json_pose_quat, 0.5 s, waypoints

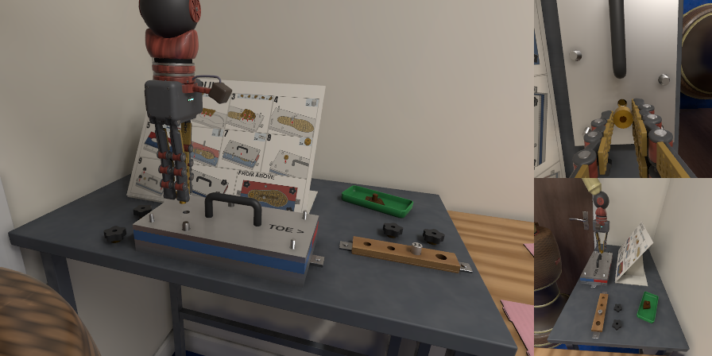R 504 0 103, 1 1 -100, -100 7 -1, 20. Camera 17 -252 320, 92 19 -35, 21 -98 3
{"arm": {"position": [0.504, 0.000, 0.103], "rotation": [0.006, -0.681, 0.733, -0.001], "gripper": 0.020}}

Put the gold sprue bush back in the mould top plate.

{"arm": {"position": [0.504, -0.005, 0.092], "rotation": [0.003, -0.681, 0.732, -0.004], "gripper": 0.016}}
